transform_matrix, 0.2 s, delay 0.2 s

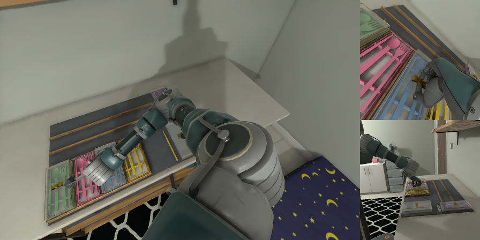R 484 -64 40, 1 0 -100, 89 -46 1, 5, tips 18 31 106, 19 59 107, 6 44 64, -10 42 57, -22 42 52. Base. Head -56 55. Camera 90 -63 715, 32 -47 -82, -83 -56 0
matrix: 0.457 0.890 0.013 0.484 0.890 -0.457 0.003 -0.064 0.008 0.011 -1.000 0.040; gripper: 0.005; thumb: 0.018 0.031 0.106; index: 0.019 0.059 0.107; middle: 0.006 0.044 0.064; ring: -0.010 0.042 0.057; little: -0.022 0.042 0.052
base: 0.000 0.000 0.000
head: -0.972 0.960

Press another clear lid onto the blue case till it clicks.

matrix: 0.456 0.890 0.003 0.481 0.890 -0.456 -0.003 -0.065 -0.002 0.004 -1.000 0.025; gripper: 0.000; thumb: 0.018 0.034 0.105; index: 0.019 0.053 0.105; middle: 0.006 0.045 0.065
head: -0.970 0.960
